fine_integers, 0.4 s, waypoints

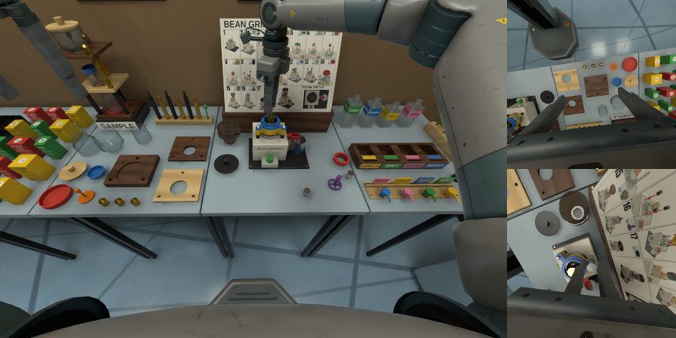R 699 -65 172, 0 0 -100, 88 -47 0, 28. L 478 408 351, 0 0 -100, 0 100 0, 128. Base. Camera 131 1 544, 61 -1 -79, -1 -100 0
69866,-6474,17155,-26959,-16101,24,2778,47847,40768,35150,15,-31403,22,12800,0,0,0

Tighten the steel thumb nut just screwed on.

69938,-6455,17140,-14751,-27712,33,2777,47848,40775,35137,16,-31410,15,12800,-6,14,-2
